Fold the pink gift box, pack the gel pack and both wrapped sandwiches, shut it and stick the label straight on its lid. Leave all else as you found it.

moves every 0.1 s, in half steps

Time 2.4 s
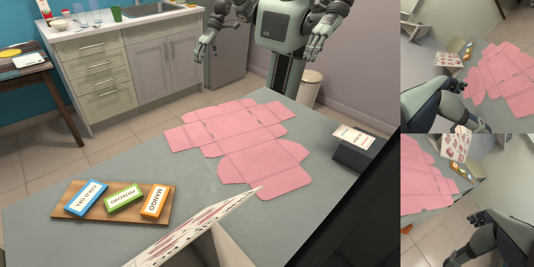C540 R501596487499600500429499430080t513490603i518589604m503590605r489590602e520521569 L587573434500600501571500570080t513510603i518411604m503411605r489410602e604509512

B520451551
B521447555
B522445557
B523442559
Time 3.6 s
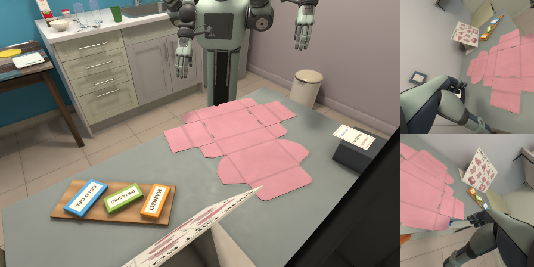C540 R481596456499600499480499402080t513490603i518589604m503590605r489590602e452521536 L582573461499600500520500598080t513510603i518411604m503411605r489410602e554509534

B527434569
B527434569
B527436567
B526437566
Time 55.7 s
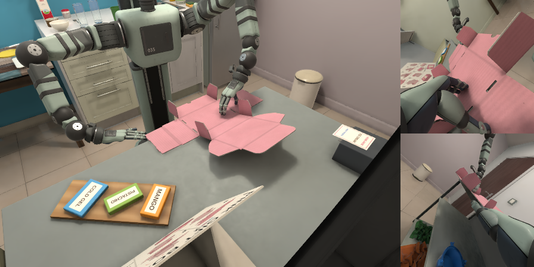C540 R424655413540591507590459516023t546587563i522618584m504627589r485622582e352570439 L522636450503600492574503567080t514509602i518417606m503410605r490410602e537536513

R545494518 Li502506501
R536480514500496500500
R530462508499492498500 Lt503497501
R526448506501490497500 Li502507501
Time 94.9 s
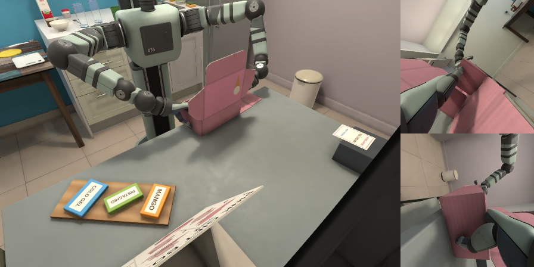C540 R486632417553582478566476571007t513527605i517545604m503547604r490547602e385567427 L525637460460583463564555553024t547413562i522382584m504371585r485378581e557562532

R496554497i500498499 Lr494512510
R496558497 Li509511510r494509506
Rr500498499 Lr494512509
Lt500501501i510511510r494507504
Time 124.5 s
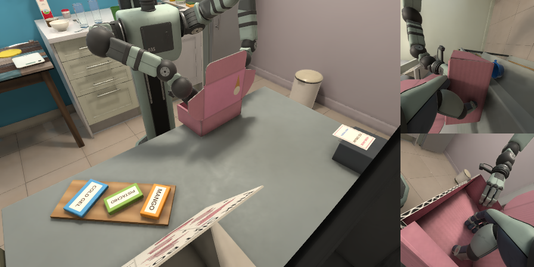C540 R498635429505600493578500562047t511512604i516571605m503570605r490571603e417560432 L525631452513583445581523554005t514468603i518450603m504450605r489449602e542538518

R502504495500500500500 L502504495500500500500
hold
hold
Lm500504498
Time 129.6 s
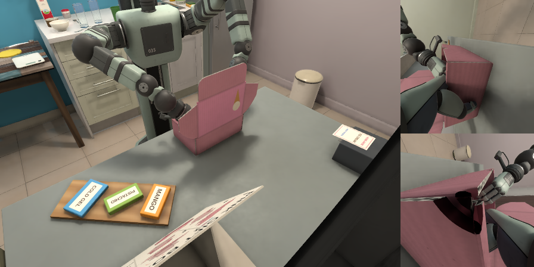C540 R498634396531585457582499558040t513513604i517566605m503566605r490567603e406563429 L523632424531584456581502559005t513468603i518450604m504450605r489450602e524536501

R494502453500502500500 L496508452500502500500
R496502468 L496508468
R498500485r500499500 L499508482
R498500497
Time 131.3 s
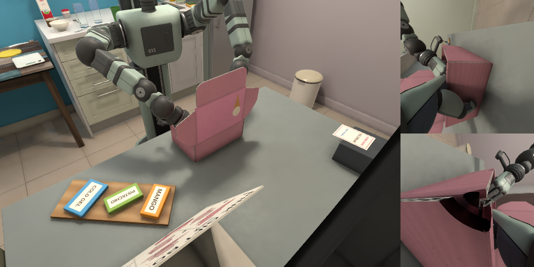C540 R497635390530585457582499557040t513513604i517565605m503566605r490566603e408565429 L522632418530584455581502559005t513467603i518450604m504450605r489450602e523539497

Lr501503499
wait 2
Lm500505498
L499498503
hold
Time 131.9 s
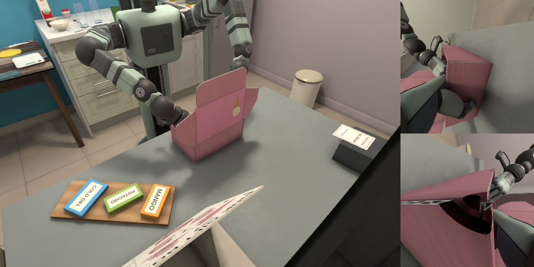C540 R497634390530585457582499557040t513513604i517566605m503566605r490566603e408565429 L522632418530584456581502559005t513467603i518450604m504450605r490450602e523539497

hold
hold
R498496505
R498492508 Lt501491497i500504499m500504499r500502499
R497490511498502501500 Lt500497499i500501500m500501500r500501500
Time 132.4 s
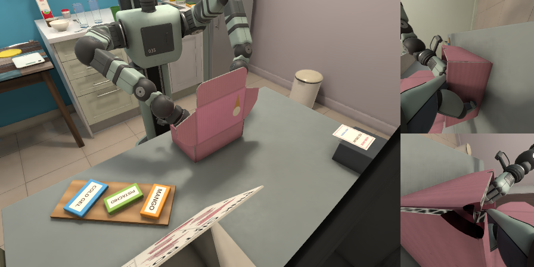C540 R497634390530585457582499557040t513513604i517566605m503566605r490566603e407564429 L522632418530584456581502559005t513467603i518450604m504450605r490450602e523539498

R495484512 Lt500501500i500499500m500499500r500499500
R493472513
R492462514 Lt500499500i500501500m500501500r500501500
R491444517 Lt500499500i500501500m500501500r500501500
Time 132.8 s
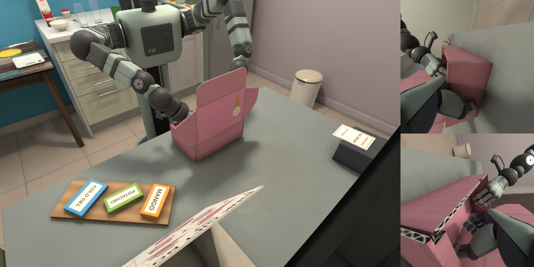C540 R496628393530585456583500556040t513513604i517566605m503566605r490566603e404559429 L522632418530584456581502559008t513469603i518448604m504449605r490449602e523539498

R487432519t500498500i500502500m500502500r500502500 Lt500501500i500499500m500499500r500498500
R478430517503506501500 L501502502t500505500i500494500m500494500r500496499
R465436511507514501500 L501498502t500510500i500490500m500491499r500492499
R445452504514526504500t500497500i500503500m500503500r500503500e449476508 L501478502i500492501m500494500r500493500
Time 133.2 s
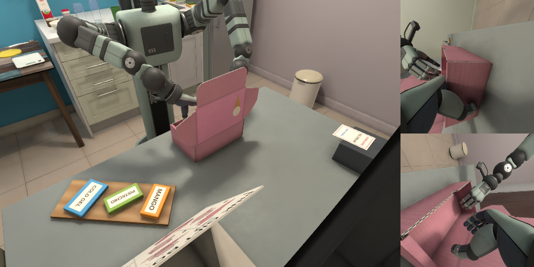C540 R491614396527586457585499552043t513512604i517567605m503567605r490568603e397549432 L522632418530584456581502559016t513473604i518444604m504444605r490445602e523539498

R424464499519536505500t500498500i500501500m500501500r500501500 L499454503t500504501i500498501m500499500r500497500
R414470498522542506500t500495500i500504500m500504500r500504500 L497434504t500504501i500498501m500499501r500498500
R410472495524546505500t500499500i500501500m500501500r500501500 L498426505500498500500t500504500i500498500m500498500r500497500
R412472494524546505500t500496500i500504500m500504500r500504500 L500436516502490503500t500505500i500496500m500496500r500496500
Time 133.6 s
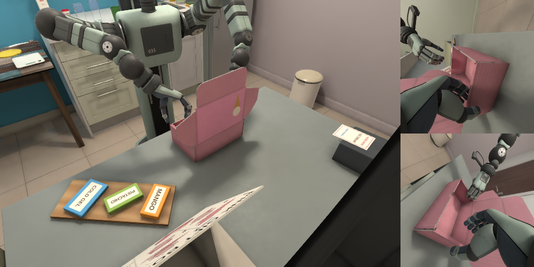C540 R472607395512593466597496522049t513508604i517570605m503570605r490571603e382545434 L522619419531584456581502559027t513480604i518439605m504441605r489441602e520531503

R412474494525546507500t500499500i500501500m500501500r500501500 L501450527504484507500t500501500i499500500m500499500r500499500
R418476493522542506500t500496500i500504500m500504500r500504500 L503464537509476511500t500503500i500498500m500497500r500497500
R431480495517536506500t500496500i500504500m500504500r500504500 L504474544510468513500r500498500
R455488498512522505500e481500506 L503478546508466514500t500506500i500495500m500494500r500495500
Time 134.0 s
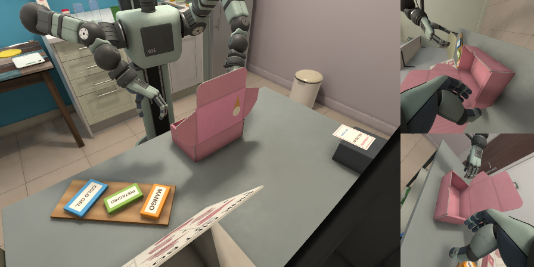C540 R453602394499598480599499490056t512505604i517574605m503574605r490574603e370542439 L523611426531589466568504573033t512483604i518437605m504438605r489437602e517522510

R479492500505510502500 L504480548509466516500t500502500i500499500m500499500r500499500
R494498501503504501500 L507482549509466516500t500504500i500496500m500496500r500496500
L505482550511466515500t500502500i500499500m500499500r500498500
R501498502 L504480548511466515500t500505500i500495500m500495500r500495500
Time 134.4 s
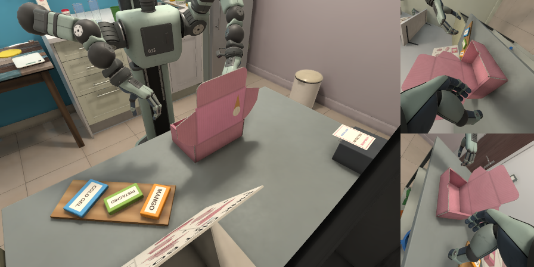C540 R451601393498599483599500485059t512503604i517575605m503575605r489576603e369543439 L523607437527594480546505588041t512487604i518433605m504434605r489434602e514515519

L503478546508466514500t500501500i500499500m500499500r500499500
L504480548508466514500t500504500i500496500m500496500r500496500
L505482545510470513500t500506500i500494500m500494500r500494500
L504486536508476509500t500508500i500493500m500493500r500492500
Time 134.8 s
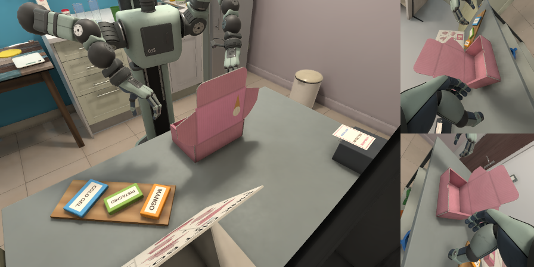C540 R451601393498599483599500485059t512503604i517575605m503575605r489576603e369542439 L524603447521598493523502597049t512491604i518429605m504430605r489429602e510510527

L502490524504484507500
L501494513502492503500m500497500
hold
L501500502
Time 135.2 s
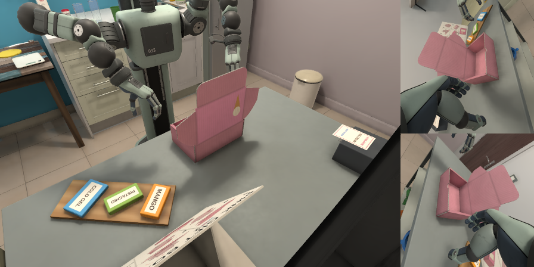C540 R451601393498598483599500485059t512503604i517575605m503575605r489576603e369542439 L524602451518598496515501599060t512497604i518425605m504425605r489424602e509509530

hold
hold
hold
R500496504 L500500504
L501500506
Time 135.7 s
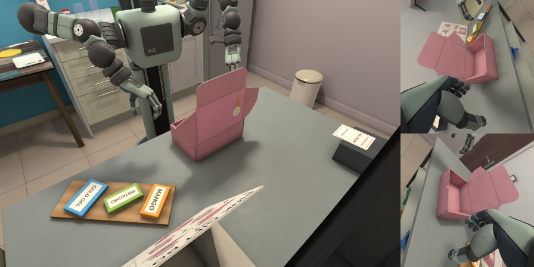C540 R451601393498598483599500485059t512503604i517575605m503575605r489576603e369542439 L524602451518598496515501599060t512497604i518424605m504424605r489424602e509509530

hold
R499498503
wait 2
R485500494502504499500
R467500482503508498500
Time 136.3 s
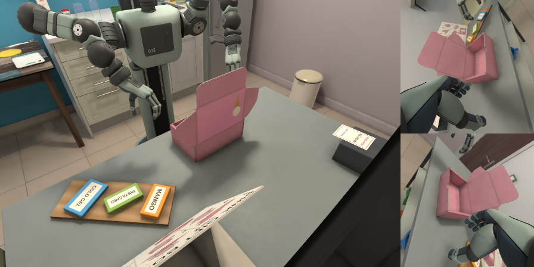C540 R449601393498599484599500484059t512503604i517575605m503575605r489576603e368543439 L525602451518598496515501599060t512497604i518424605m504424605r489424602e509509530

R443500468505514497500 L499498503
R424502458508520498500
R416502453508522498500
R413504451508522498500
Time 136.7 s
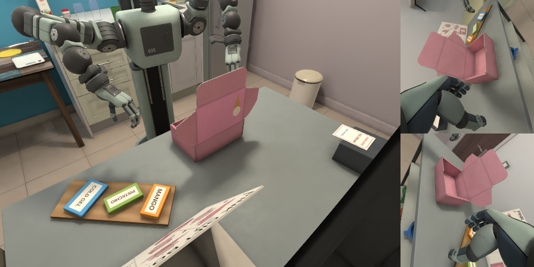C540 R434602384498599489596499471059t512503604i517575605m503575605r489576603e361545441 L524602451518598496515501599060t512497604i518424605m504424605r489424602e509509530

R413504451508522498500
R414502450508522498500
R416502453508522498500e492516498
R420502456508522498500
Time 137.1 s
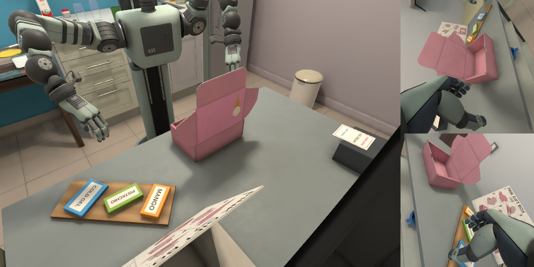C540 R415603373499600496589499455059t512503604i517575605m503575605r489576603e357549442 L524602451518598496515501599060t512497604i518424605m504424605r489424602e509509530

R439502465506516499500
R460500479504510500500
R481500490
R496498500500502500500
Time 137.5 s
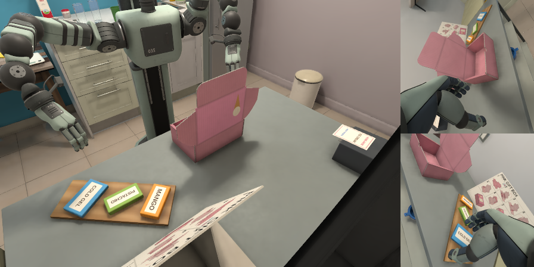C540 R405603367500600500585500447059t512503604i517575605m503575605r489576603e357549442 L524602451518598496515501599060t512497604i518424605m504424605r489424602e509509530

hold
hold
R501496502 L499498503
R501486502e503492496 L501488502e507490496
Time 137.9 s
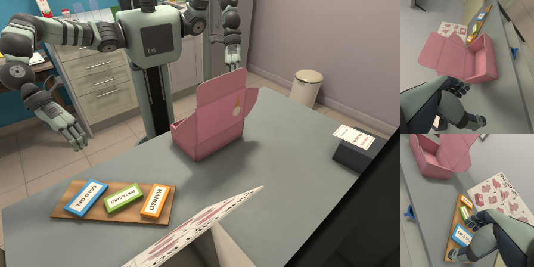C540 R404603367500600500585500447059t512503604i517575605m503575605r489576603e357549442 L524602451518598496515501599060t512497604i518424605m504424605r489424602e509509530

R502472503e503476496 L501472502e507474496
R502458503e503460498 L502460503e503462496
R500452504e503456498 L500454504e501460497
R500454504e503458498 L499456503e501460497
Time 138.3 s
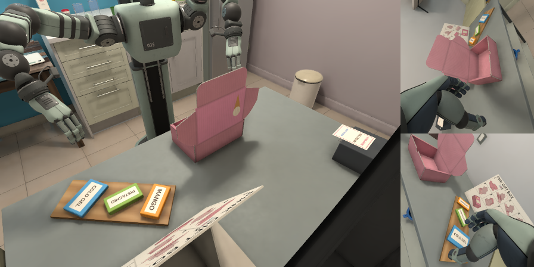C540 R405597367500600500585500447059t512503604i517575605m503575605r489576603e357542442 L525595451518598496515501599060t512497604i518424605m504424605r489424602e510501531

R501466502e503464496 L499466503e502466492
R501482502 L501484502e502482492
hold
hold
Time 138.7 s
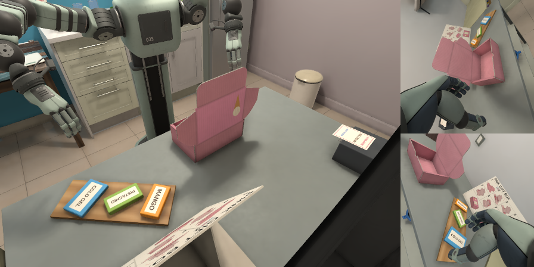C540 R404591367500600500585500447059t512503604i517575605m503575605r489576603e357537441 L524590451518598496515501599060t512497604i518424605m504424605r489424602e510496530

hold
L500496504
hold
B502494505
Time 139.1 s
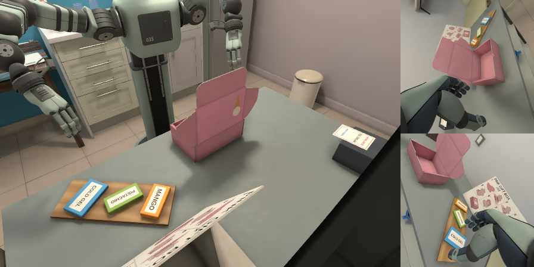C540 R404591367500600500585500447059t512503604i517575605m503575605r489576603e357537442 L524589451518598496515501599060t512497604i518424605m504424605r489424602e510496530

B506481515
B511467526
B515458534
B516454538
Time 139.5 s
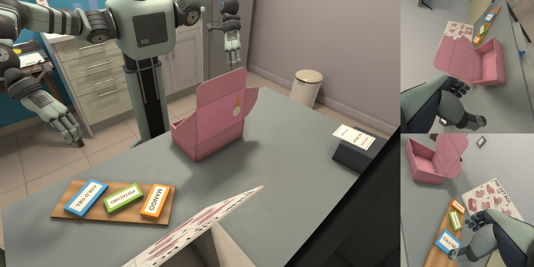C540 R409590356500600500588500453059t512503604i517575605m503575605r490576603e356537426 L522589449518598497508501600060t512497604i518424605m504424605r489424602e501496526

B515455536
B512463529
B509476520
B504491508
